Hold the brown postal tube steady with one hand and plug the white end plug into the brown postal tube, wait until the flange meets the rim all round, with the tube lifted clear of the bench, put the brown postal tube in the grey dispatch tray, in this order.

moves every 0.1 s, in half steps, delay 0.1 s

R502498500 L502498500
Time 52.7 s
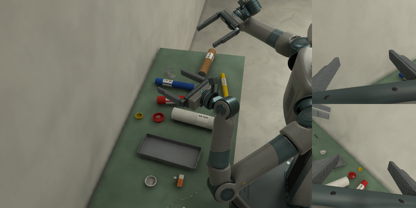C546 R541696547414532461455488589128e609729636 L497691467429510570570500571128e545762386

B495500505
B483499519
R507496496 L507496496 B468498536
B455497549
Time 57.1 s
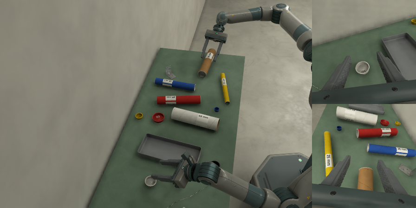C546 R555774605464559427408494540070e664729644 L475777414426554540547500588067e603774374

R500544549 L466546493497498495500
R501522524
hold
hold
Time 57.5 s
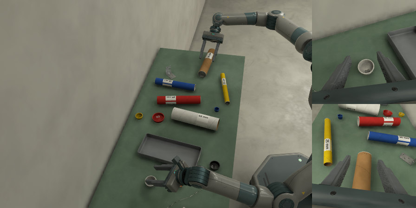C546 R555780611468560427407495537070e660735642 L471783414427557538547500588067e600772377

R504498499502500500500
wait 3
R503496497 L503496497
R503494495 L503494497
hold
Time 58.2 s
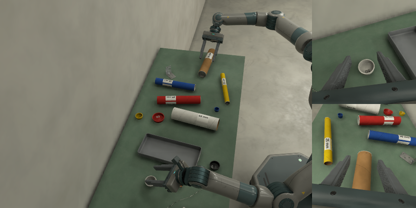C546 R555780611468561428407495537070e660735642 L471783414427557538546500589067e600772377

R503494497
hold
hold
hold
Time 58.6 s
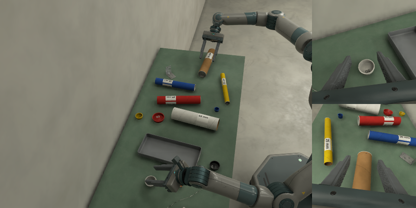C546 R555779611468561428407495537070e660735642 L471783414427557538546500589067e600772377

R497526495 L494520501
R492552491 L485542507
R489574488 L482560512
R488576492 L484564512
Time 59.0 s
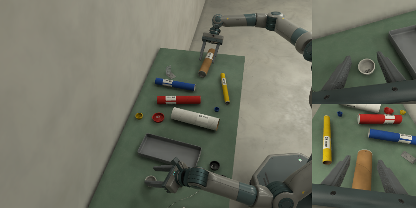C546 R554786610468561427407495537070e659739641 L469788414427557538546500589067e600773379

R493570495 L491560506e496516528
R497562497 L496552501500500500500
R502544498 L500538500
R502526498 L502522500
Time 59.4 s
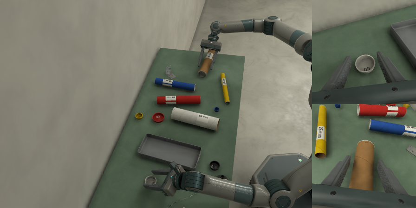C546 R553796610468561427407495537070e657744640 L467797415427557539547500588067e600775382

hold
L503502497
hold
R502498498502500500460 L502498498500500500460
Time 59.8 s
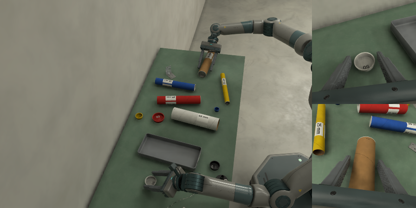C546 R553798610468561428407495537070e657745640 L467798416427557538547500588067e600776382

R502498498502500500460e496496499 L502498498500500500460
R502498498502500502460 L502498498500500500460
R504496499500500502490 L502498500500500500490
R504498499500500500490 L502498500500500500490
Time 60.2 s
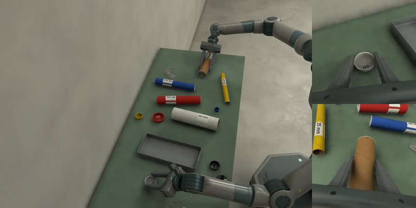C546 R553798610468561428407495537052e657744640 L467798415427557538547500588052e600776382

R504496499500500500490 L502498500500500500490
hold
R502496498
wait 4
R498476490500502498500 L507474503498502502500
R494450483499504496500 L512448510495504503500
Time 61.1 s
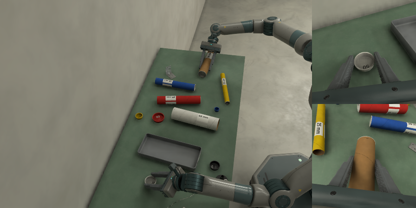C546 R552797610468561428407495537052e657744640 L467798416427557538547500588052e600775382

R487418470499506496500 L518416519491508506500
R483398459497506495500 L527396529489510506500
R473392442496510491500 L541392547486514509500
R462400428494512489500 L554400562482518512500e498492492
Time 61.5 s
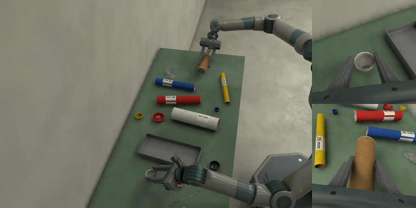C546 R550784604468562428409499540052e656740641 L471784420427557538551507586052e600773379

R450424408491516486500 L572420579479522515500
R443448394490518484500 L583438591477524515500
R436470383490522480500 L593454599475524516500
R435482377490522480500 L595460602473526516500
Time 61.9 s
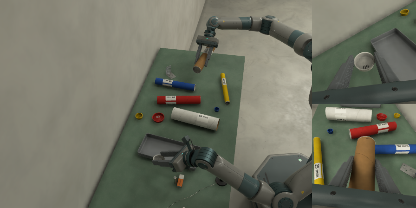C546 R541774589467562429413509549052e648742638 L482772433427556540559522578052e601774378

R433490375490522480500 L598464604473526516500
R432492373490522480500 L598462604473526516500
R432494373490524480500 L598464604473526516500
R432494373490524480500 L598464604473526518500
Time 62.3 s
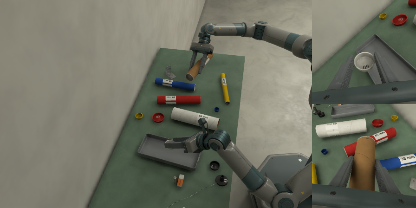C546 R530774569466562429421522558052e636748632 L497767450427555541566539565052e602776378

R432494373490524480500 L598464604473526518500e487498525
R432494373490522480500 L598464604475526518500e482494532
R433496375490522480500 L596462604475526516500e477488538
R433496375490524480500 L595462602473526516500e472482541
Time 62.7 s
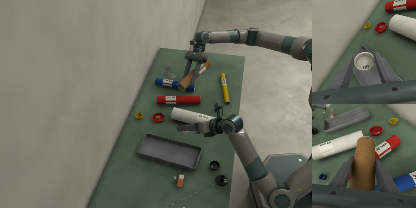C546 R519773550464562430432535565052e622751623 L512761467427554543569554549052e600775382

R433494375490524480500 L597464602473526516500
R432494373490524480500 L597464602473526516500
R432494373490522480500 L597464602473526516500
R432494373490522480500 L597462602473526516500
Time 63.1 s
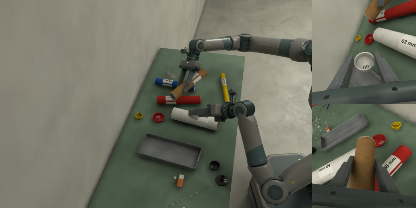C546 R508773530463562431446546570052e608753610 L527756483429554544569566530052e595771390

R432496373490522480500 L593464601471526518500
R435496375490524480500 L586466596471528518500
R435496375490524480500 L565474582469528519500
R433496375490524480500 L540484565467530519500
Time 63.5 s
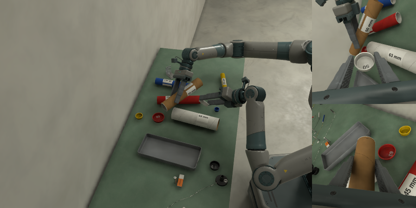C546 R497773510462562432461556573052e595752595 L540751499430554546564576509052e589764400

R432496373490524480500 L508496539468530521500
R432496373492524479500 L481504518468532521500
R432496373492524479500 L454514495468530521500
R435496377492522479500 L435520481468530521500
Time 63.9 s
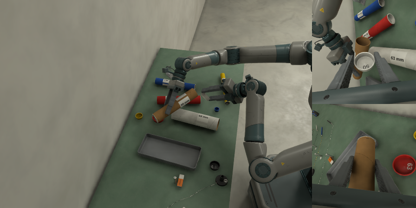C546 R486773491461563433477564573052e584749576 L538751504431555547555582484052e586757399

R445496393492520483500 L431522474473526518500
R455496413493516487500 L437520473479522515500
R472498445496512491500 L459512478
L479504488
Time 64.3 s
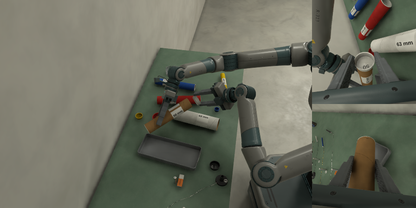C546 R478773475461564434490568572052e578745560 L528755500433556548545583467052e586753392

L493500495497502503500
hold
hold
hold
